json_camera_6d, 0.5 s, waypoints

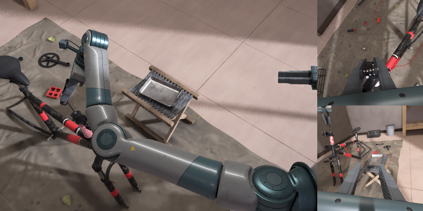R 526 -122 1335, -94 -4 34, 31 -53 79, 45. L -342 -38 1139, -54 64 55, -5 -68 73, 28. Camera 1596, 1 -58 -81
{"right": {"position": [0.526, -0.122, 1.335], "rotation": [-0.145, -0.847, -0.512, 0.312, -0.530, 0.789], "gripper": 0.045}, "left": {"position": [-0.342, -0.038, 1.139], "rotation": [-0.842, -0.367, -0.395, -0.048, -0.679, 0.732], "gripper": 0.028}}

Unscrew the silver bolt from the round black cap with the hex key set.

{"right": {"position": [0.526, -0.122, 1.335], "rotation": [-0.145, -0.847, -0.511, 0.311, -0.530, 0.789], "gripper": 0.045}, "left": {"position": [-0.341, -0.043, 1.140], "rotation": [-0.795, -0.204, -0.572, -0.386, -0.558, 0.734], "gripper": 0.000}}
